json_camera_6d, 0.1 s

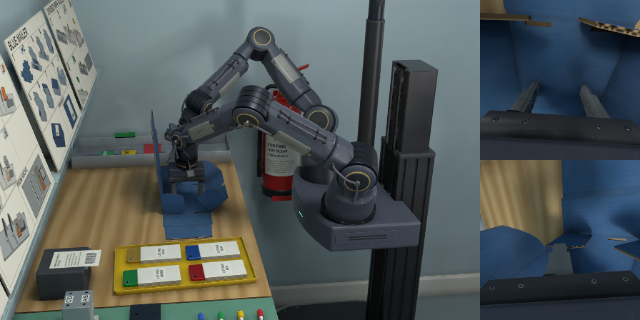R -229 8 2074, -44 85 28, 89 37 27, 0. L -167 116 1991, -3 83 55, -99 4 -11, 68. Base. Camera 1641, 0 -93 -37
{"right": {"position": [-0.229, 0.008, 2.074], "rotation": [-0.124, -0.367, 0.922, 0.889, 0.372, 0.268], "gripper": 0.000}, "left": {"position": [-0.167, 0.116, 1.991], "rotation": [0.114, 0.553, -0.826, -0.993, 0.040, -0.110], "gripper": 0.068}, "base": [0.000, 0.000, 0.000]}

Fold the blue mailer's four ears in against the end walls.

{"right": {"position": [-0.225, 0.018, 2.079], "rotation": [-0.124, -0.367, 0.922, 0.890, 0.370, 0.267], "gripper": 0.000}, "left": {"position": [-0.166, 0.127, 1.995], "rotation": [0.112, 0.551, -0.827, -0.993, 0.043, -0.106], "gripper": 0.068}, "base": [0.000, 0.000, 0.000]}
